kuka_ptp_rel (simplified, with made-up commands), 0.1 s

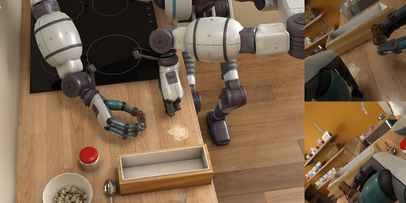R joints 49 113 -44 123 -126 -31 -66, 597 -386 69, 21 95 -24, 98 -21 3, 25, tips 22 36 153, 30 81 154, 6 81 154. L joints 144 -4 -95 111 75 -99 124, 528 -271 25, -1 0 -100, -98 -18 1, 7, tips 22 -39 153, 23 -77 155, 9 -56 78. Torso joints 292. Camera 1590 -457 1418, -62 7 -78, 14 99 -2

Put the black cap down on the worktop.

R: PTP_REL {A1 -0.15, A2 -0.12, A3 0.07, A4 -0.17, A5 -0.10, A6 -0.06, A7 0.06}
R: GRIP(10.1)
L: PTP_REL {A1 -0.25, A2 -0.11, A3 0.01, A4 -0.16, A5 -0.20, A6 -0.11, A7 -0.08}
L: GRIP(0.0)
